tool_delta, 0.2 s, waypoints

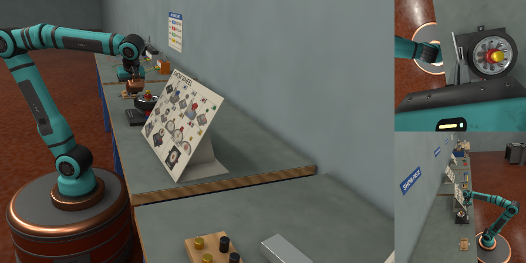R -286 397 1334, -15 92 35, 91 0 41, 3. Base. Camera 535, 2 40 92, 100 -4 0

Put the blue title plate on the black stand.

R466495530498499506497 B500500500
